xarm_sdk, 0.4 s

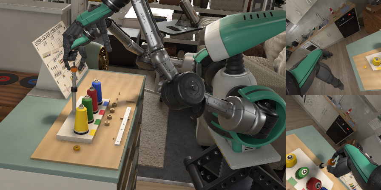R 634 -222 1102, 1 -2 -100, 100 -1 1, 15, tips 20 26 124, 15 67 126, 6 45 70, -10 42 62, -22 41 56. L 584 121 1296, 0 -1 -100, -100 0 0, 96, tips 15 12 123, 21 -106 124, 4 -106 125, -13 -107 122, -28 -104 102. Base. Camera 602 1126 1627, -17 -89 -43, -99 15 8
right.set_servo_cartesian([633.9, -221.9, 1102.1, 179.4, 0.9, 89.2])
right.set_gripper_position(131)
right.move_thumb(19.6, 25.9, 123.6)
right.move_index(15.0, 66.6, 125.6)
right.move_middle(6.4, 44.8, 69.7)
right.move_ring(-9.6, 41.9, 62.1)
right.move_little(-21.9, 40.9, 56.1)
left.set_servo_cartesian([584.1, 120.7, 1296.2, -179.8, -0.3, -89.9])
left.set_gripper_position(850)
left.move_thumb(15.1, 12.0, 123.1)
left.move_index(21.1, -105.7, 124.2)
left.move_middle(4.0, -106.2, 125.3)
left.move_ring(-12.5, -106.9, 121.5)
left.move_little(-28.1, -104.4, 102.2)
base.move(0.0, 0.0, 0.0)

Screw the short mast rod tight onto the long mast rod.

right.set_servo_cartesian([633.4, -222.3, 1101.7, 179.5, 0.9, 89.2])
right.set_gripper_position(43)
right.move_thumb(0.8, 33.7, 123.7)
right.move_index(32.1, 58.8, 124.9)
right.move_middle(6.4, 44.8, 68.9)
right.move_ring(-9.7, 41.9, 61.7)
right.move_little(-21.7, 40.9, 56.1)
left.set_servo_cartesian([584.0, 120.5, 1296.2, -179.8, -0.3, -89.9])
base.move(0.2, 0.0, 0.0)
